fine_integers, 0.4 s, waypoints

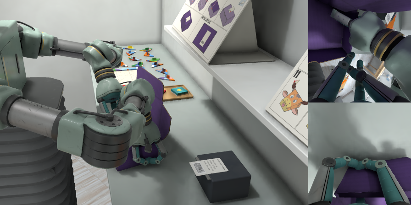R 487 -121 763, 14 -1 -99, -87 48 -12, 8, tips 0 -12 131, -3 -3 130, -16 14 132. L 407 -114 894, 24 -64 -73, 82 -27 50, 32, tips 0 -33 130, 15 -14 156, -15 -8 155. Base. Camera 381 -949 1386, 13 89 -44, 99 -14 1
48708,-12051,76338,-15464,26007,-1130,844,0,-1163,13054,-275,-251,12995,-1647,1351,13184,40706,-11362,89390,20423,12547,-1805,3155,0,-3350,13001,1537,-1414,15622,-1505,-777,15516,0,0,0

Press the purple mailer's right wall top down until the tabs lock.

48717,-12066,76306,-15503,25941,-1204,653,0,-1567,13086,-174,123,13002,-1544,931,13093,40697,-11360,89370,20467,12463,-1841,2966,0,-3345,13004,1258,-1198,15563,-1476,-862,15533,-11,22,2
